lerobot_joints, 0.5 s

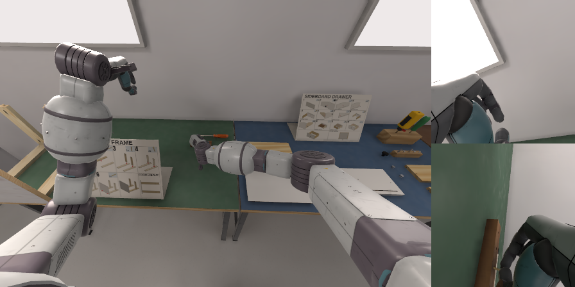R joints 69 14 -94 75 -15 -50 33, 825 102 842, 75 -37 -55, 51 85 12, 0, tips 24 49 133, 27 67 136, 8 55 82. L joints 44 30 -2 120 14 -92 33, 719 359 1245, 43 0 -90, -85 -34 -40, 3, tips 24 -41 133, 26 -76 135, 8 -54 93. Torso joints 555. Base. Head 2 46. Camera 127 3 1537, 69 3 -72, 4 -100 0
{"right_j1.pos": 68.7, "right_j2.pos": 14.0, "right_j3.pos": -94.5, "right_j4.pos": 75.4, "right_j5.pos": -14.6, "right_j6.pos": -50.1, "right_j7.pos": 33.5, "right_grip.pos": 0, "right_thumb_x.pos": 24.5, "right_thumb_y.pos": 48.8, "right_thumb_z.pos": 133.5, "right_index_x.pos": 27.3, "right_index_y.pos": 67.3, "right_index_z.pos": 136.3, "right_middle_x.pos": 8.4, "right_middle_y.pos": 54.9, "right_middle_z.pos": 82.1, "left_j1.pos": 43.7, "left_j2.pos": 30.1, "left_j3.pos": -2.2, "left_j4.pos": 120.3, "left_j5.pos": 14.3, "left_j6.pos": -92.4, "left_j7.pos": 32.5, "left_grip.pos": 3, "left_thumb_x.pos": 24.4, "left_thumb_y.pos": -41.2, "left_thumb_z.pos": 133.5, "left_index_x.pos": 26.5, "left_index_y.pos": -75.6, "left_index_z.pos": 135.2, "left_middle_x.pos": 8.5, "left_middle_y.pos": -54.4, "left_middle_z.pos": 93.1, "t1.pos": 555.4, "forward.pos": 0.0, "left.pos": 0.0, "turn_left.pos": 0.0, "pan.pos": 2.1, "tilt.pos": 45.9}

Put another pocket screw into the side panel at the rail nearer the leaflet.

{"right_j1.pos": 71.1, "right_j2.pos": 15.3, "right_j3.pos": -94.4, "right_j4.pos": 78.9, "right_j5.pos": -11.1, "right_j6.pos": -51.8, "right_j7.pos": 31.3, "right_grip.pos": 0, "right_thumb_x.pos": 24.5, "right_thumb_y.pos": 51.3, "right_thumb_z.pos": 132.5, "right_index_x.pos": 28.3, "right_index_y.pos": 63.8, "right_index_z.pos": 134.4, "right_middle_x.pos": 8.4, "right_middle_y.pos": 54.3, "right_middle_z.pos": 84.0, "left_j1.pos": 43.5, "left_j2.pos": 30.1, "left_j3.pos": -2.3, "left_j4.pos": 120.3, "left_j5.pos": 14.3, "left_j6.pos": -92.3, "left_j7.pos": 32.5, "left_grip.pos": 3, "left_thumb_x.pos": 24.3, "left_thumb_y.pos": -41.1, "left_thumb_z.pos": 133.5, "left_index_x.pos": 26.8, "left_index_y.pos": -75.6, "left_index_z.pos": 135.8, "left_middle_x.pos": 8.4, "left_middle_y.pos": -54.5, "left_middle_z.pos": 92.8, "t1.pos": 555.6, "forward.pos": 0.0, "left.pos": -0.1, "turn_left.pos": 0.0, "pan.pos": 2.1, "tilt.pos": 45.9}
